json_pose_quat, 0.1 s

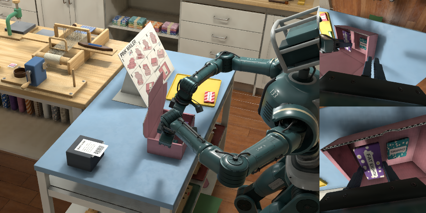R 518 -30 66, 27 -1 -96, 3 100 0, 55. L 487 198 145, 15 -51 -85, 11 86 -50, 8. Base. Camera 195 1510 1199, 20 -81 -56, -97 -26 3
{"right": {"position": [0.518, -0.030, 0.066], "rotation": [0.137, 0.016, 0.991, -0.001], "gripper": 0.055}, "left": {"position": [0.487, 0.198, 0.145], "rotation": [0.087, 0.034, 0.960, -0.263], "gripper": 0.008}, "base": [0.000, 0.000, 0.000]}

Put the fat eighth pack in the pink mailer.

{"right": {"position": [0.518, -0.029, 0.035], "rotation": [0.138, 0.016, 0.990, 0.001], "gripper": 0.053}, "left": {"gripper": 0.009}, "base": [0.000, 0.000, 0.001]}
